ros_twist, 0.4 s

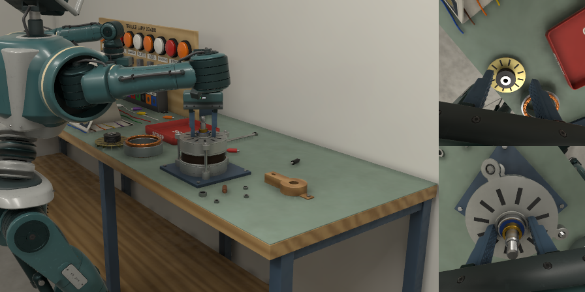R 422 -192 971, 0 0 -100, -82 57 0, 49. L 380 275 1017, 2 0 -100, 71 -71 1, 56. Base. Camera -466 -1493 1412, 56 77 -29, 81 -59 0

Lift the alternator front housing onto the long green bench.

right_twist: {linear: {x: -0.002, y: -0.002, z: 0.171}, angular: {x: 0.00, y: 0.00, z: 0.00}}
right_gripper: {position: 0.039}
left_twist: {linear: {x: 0.000, y: 0.000, z: 0.000}, angular: {x: 0.00, y: 0.00, z: 0.00}}
left_gripper: {position: 0.056}
cmd_vel: {linear: {x: 0.000, y: 0.000}, angular: {z: 0.000}}
